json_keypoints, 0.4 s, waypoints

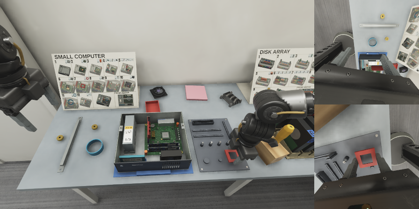R 399 -340 34, 0 0 -100, -100 2 0, 53. L 430 310 307, 0 0 -100, 97 -23 0, 87. Base. Head -3 47. Camera 130 -5 650, 68 -3 -73, -5 -100 0
{"right": {"points": [398.7, -340.5, 154.3, 435.5, -341.1, 34.3, 362.5, -339.7, 34.2]}, "left": {"points": [430.1, 310.0, 426.7, 482.4, 297.7, 306.8, 377.9, 322.4, 306.7]}, "base": [0.0, 0.0, 0.000], "head": [-0.051, 0.819]}

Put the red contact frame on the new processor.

{"right": {"points": [451.3, -223.0, 241.3, 483.5, -223.6, 121.3, 418.8, -222.6, 121.3]}, "left": {"points": [430.1, 310.7, 426.5, 482.4, 298.3, 306.6, 378.0, 322.9, 306.5]}, "head": [-0.049, 0.821]}
